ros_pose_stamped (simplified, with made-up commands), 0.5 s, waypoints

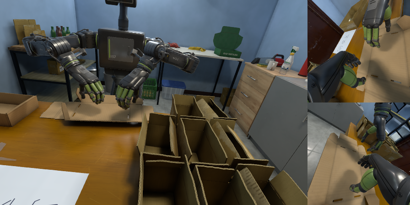R 535 -37 68, 4 8 -100, 31 95 9, 74, tips 15 2 124, 21 91 125, 4 91 125, -12 91 122, -27 92 108. L 578 121 88, -1 0 -100, -71 71 1, 45, tips 15 -17 125, 21 -77 126, 4 -77 126, -12 -79 122, -27 -81 109. Base. Camera 1134 191 384, -89 5 -46, 0 99 11
right_pose: {position: {x: 0.5348, y: -0.0372, z: 0.0679}, orientation: {x: 0.160, y: 0.986, z: 0.042, w: 0.011}}
right_gripper: {position: 0.0743}
right_thumb: {thumb_x: 0.0148, thumb_y: 0.0020, thumb_z: 0.1242}
right_index: {index_x: 0.0211, index_y: 0.0914, index_z: 0.1254}
right_middle: {middle_x: 0.0039, middle_y: 0.0913, middle_z: 0.1254}
right_ring: {ring_x: -0.0125, ring_y: 0.0914, ring_z: 0.1221}
right_little: {little_x: -0.0271, little_y: 0.0915, little_z: 0.1084}
left_pose: {position: {x: 0.5781, y: 0.1212, z: 0.0878}, orientation: {x: 0.383, y: -0.924, z: -0.002, w: 0.003}}
left_gripper: {position: 0.0453}
left_thumb: {thumb_x: 0.0154, thumb_y: -0.0171, thumb_z: 0.1246}
left_index: {index_x: 0.0209, index_y: -0.0775, index_z: 0.1256}
left_middle: {middle_x: 0.0041, middle_y: -0.0773, middle_z: 0.1256}
left_ring: {ring_x: -0.0124, ring_y: -0.0789, ring_z: 0.1216}
left_little: {little_x: -0.0273, little_y: -0.0806, little_z: 0.1095}
base: {forward: 0.0000, left: 0.0000, turn_left: 0.000}

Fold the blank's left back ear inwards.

right_pose: {position: {x: 0.5365, y: -0.0323, z: 0.0183}, orientation: {x: 0.142, y: 0.990, z: -0.001, w: 0.005}}
right_thumb: {thumb_x: 0.0149, thumb_y: 0.0021, thumb_z: 0.1243}
right_index: {index_x: 0.0210, index_y: 0.0916, index_z: 0.1254}
right_middle: {middle_x: 0.0039, middle_y: 0.0915, middle_z: 0.1254}
right_ring: {ring_x: -0.0125, ring_y: 0.0916, ring_z: 0.1221}
right_little: {little_x: -0.0271, little_y: 0.0924, little_z: 0.1083}
left_pose: {position: {x: 0.6095, y: 0.1736, z: 0.0640}, orientation: {x: 0.552, y: -0.834, z: -0.001, w: 0.003}}
left_gripper: {position: 0.0473}
left_thumb: {thumb_x: 0.0155, thumb_y: -0.0155, thumb_z: 0.1247}
left_index: {index_x: 0.0209, index_y: -0.0782, index_z: 0.1257}
left_middle: {middle_x: 0.0040, middle_y: -0.0777, middle_z: 0.1257}
left_ring: {ring_x: -0.0124, ring_y: -0.0782, ring_z: 0.1216}
left_little: {little_x: -0.0273, little_y: -0.0812, little_z: 0.1096}
base: {forward: -0.0001, left: 0.0000, turn_left: 0.000}
